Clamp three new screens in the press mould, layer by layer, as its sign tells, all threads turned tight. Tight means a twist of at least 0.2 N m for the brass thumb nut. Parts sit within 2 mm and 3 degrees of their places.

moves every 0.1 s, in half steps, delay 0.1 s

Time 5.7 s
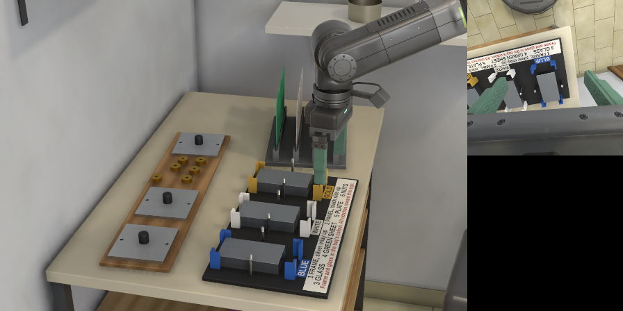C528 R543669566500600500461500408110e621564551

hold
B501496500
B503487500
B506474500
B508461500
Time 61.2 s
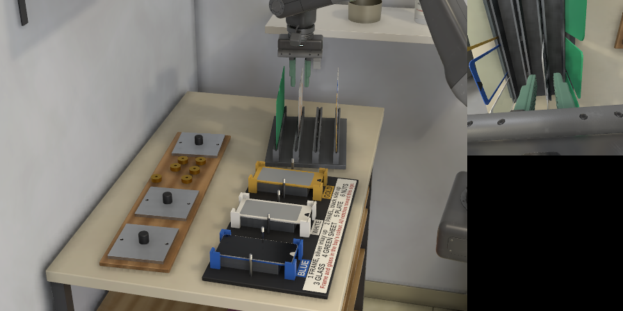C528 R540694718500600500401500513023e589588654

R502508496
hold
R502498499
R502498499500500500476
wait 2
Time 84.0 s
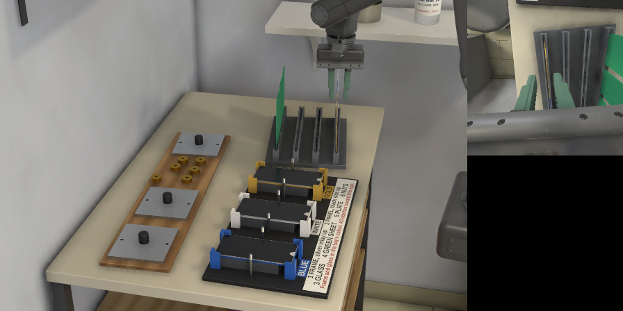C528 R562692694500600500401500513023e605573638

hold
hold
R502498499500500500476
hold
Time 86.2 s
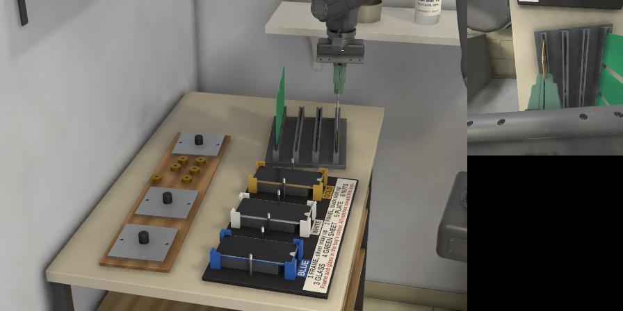C528 R562685694500600500401500513000e608571635

R490454472506502516500
R482480463507504523500
R477502451508506528500
R473512447510508531500
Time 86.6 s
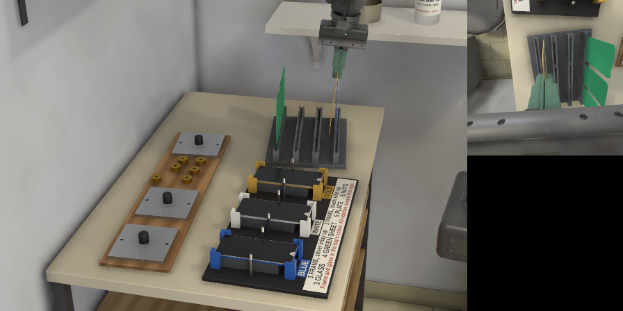C528 R559675688489599504402488514000e617567627

R472516442513508534500
R472518442513506534500
R472518445512506532500
R470518446512504532500
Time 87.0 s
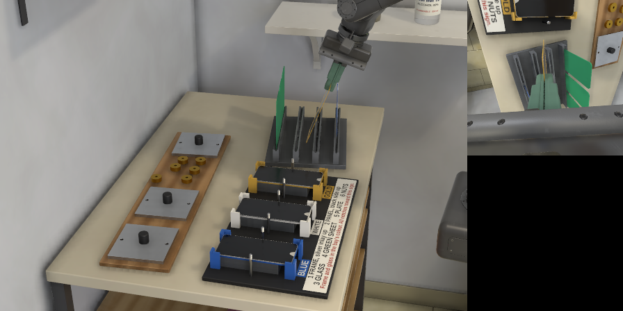C528 R553679676466593514408464517000e625565619

R472518448512504532500
R473518450510504533500
R472518448504500536500
R472520448501498536500
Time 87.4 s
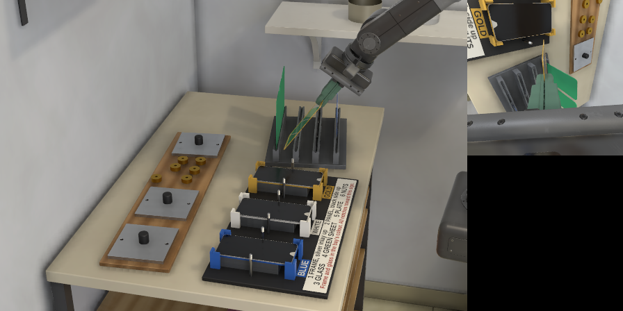C528 R547683665445581523421442516000e626565615

R474524454500498534500
R475530455499498530500
R480538464498498523500
R486542478499498517500
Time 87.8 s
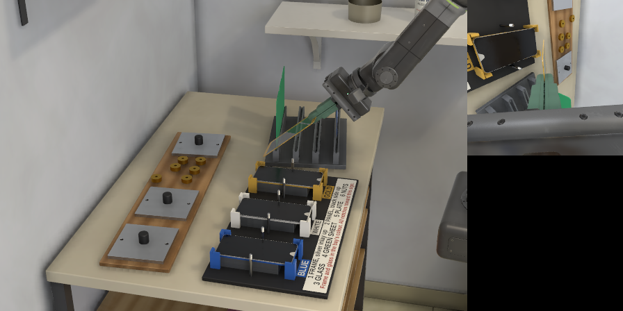C528 R541688655427565522437424515000e615567617

R494536490
R499526496
R502512499
hold
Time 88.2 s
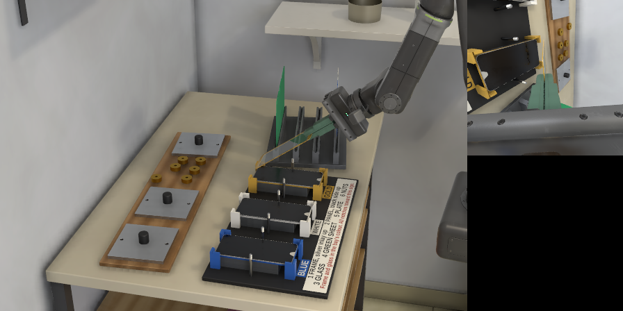C528 R539696652422559521443419515000e599572619

hold
hold
R503500500
R500508503
R495522504
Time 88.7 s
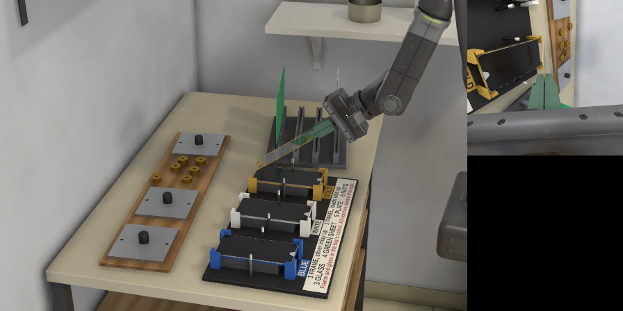C528 R539697652422559521443419515000e598572620

R493528504
R494524502501500502500
R498514501501500502520
hold
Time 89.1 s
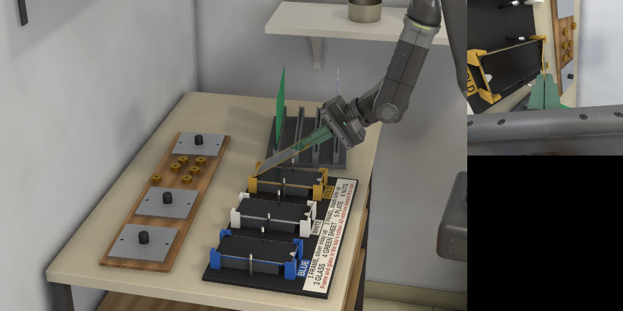C528 R538702653422559521443419515000e590577622

hold
hold
hold
hold
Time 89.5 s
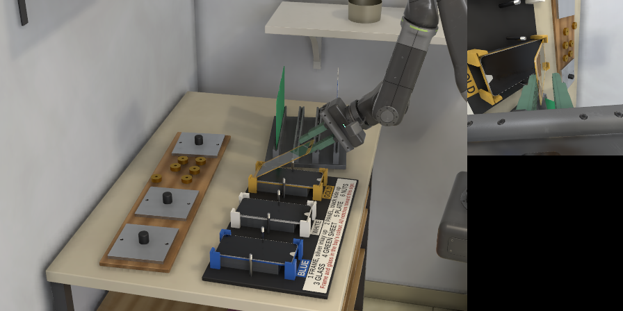C528 R538702653422559521443419515020e589577622

R506508498
R513526497
R519542494
R523552493
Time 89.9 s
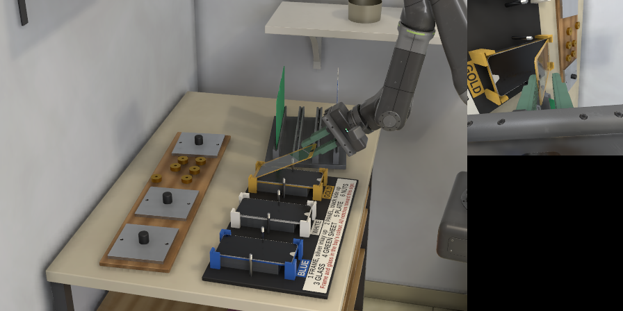C528 R540706652422559521443419515020e585580623

R523552493
R519546494
R517534496
R517522496
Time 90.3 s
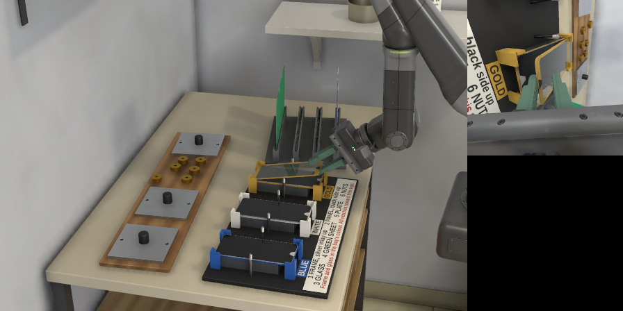C528 R544717651422559521443419515020e569592627

R517514496
R515508496
R515504496
R515500496
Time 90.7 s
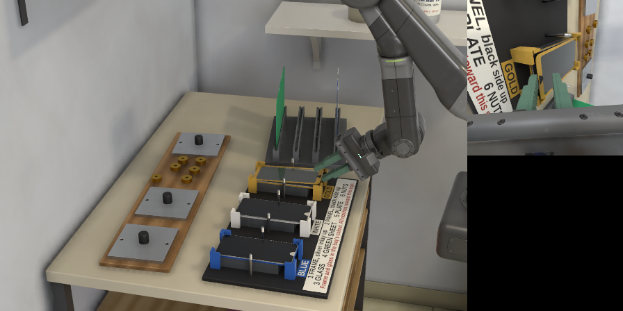C528 R547720650422559521443419515020e563599628

R510500497
hold
R503500500
hold
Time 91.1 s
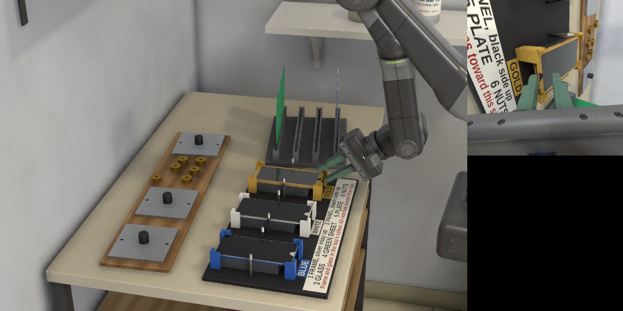C528 R549720650422559521443419515020e562600628

hold
hold
R504486499
R507470499500500500504
R511454507500502497500
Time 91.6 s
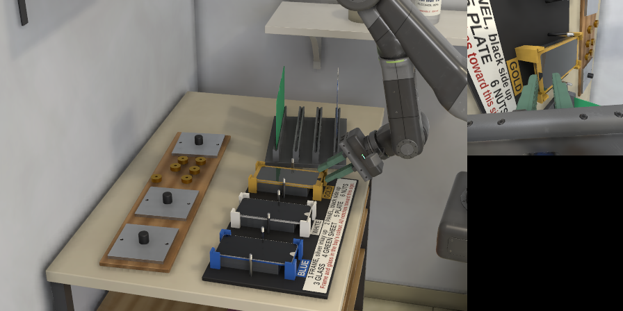C528 R549719650422559521443419515020e563599628

R514444517501502492500
R518444537501504483500
R518450555502506475500
R518458568504506468500
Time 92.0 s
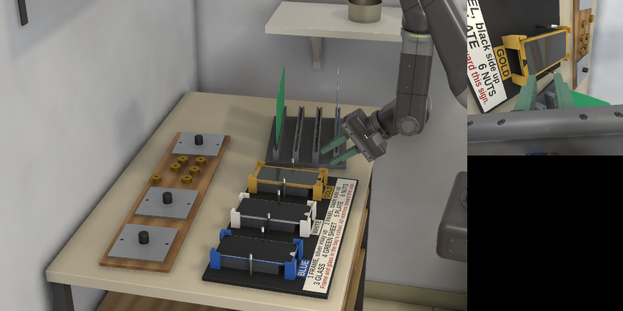C528 R552709654426564523438423515024e585580626

R518464574503504463500
R518468574502502462500
R518470574499502462500
R517474570494500465500
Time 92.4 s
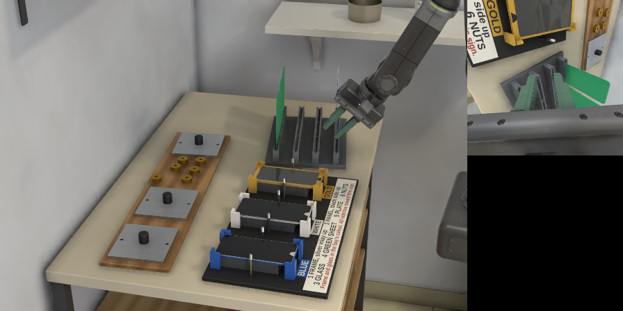C528 R555700669445580526421441516024e610569624

R517474567491498471500
R517472570487496472500
R519470578484494469500
R518470587481494469500
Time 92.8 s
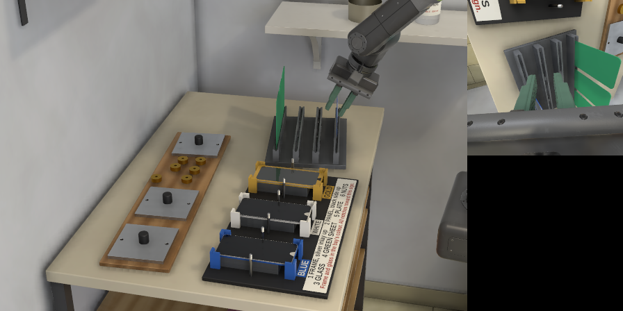C528 R559694685465591520409461517024e615568627

R519468591481492469500
R521468587484492469500
R520470580487492472500
R516474565491494477500
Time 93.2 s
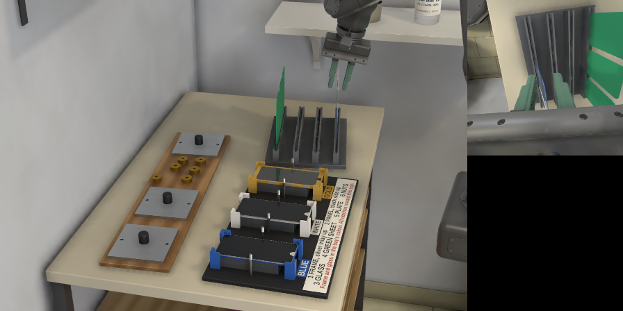C528 R563687704486599506402486516024e610572639

R511482543493496482500
R507490520497498490500
R505496506
R502498499
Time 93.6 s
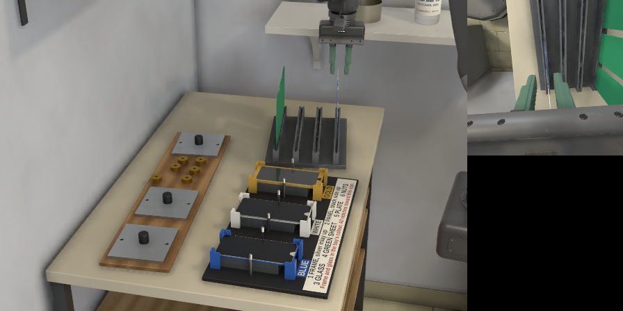C528 R565683715500600499401500513024e606576647

hold
hold
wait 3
R502498496
hold
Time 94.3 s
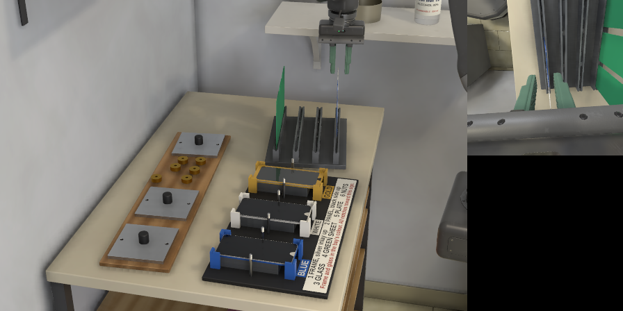C528 R565683715500600500401500513024e606576647

hold
hold
R500516497
R500534497
R502546499
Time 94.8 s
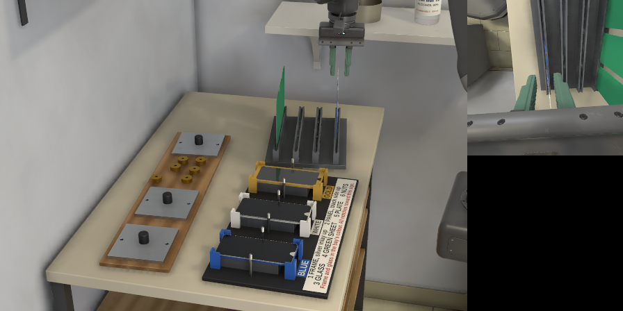C528 R565685715500600500401500513024e605577647

R502548499
R502538499
R502522499
R503508497
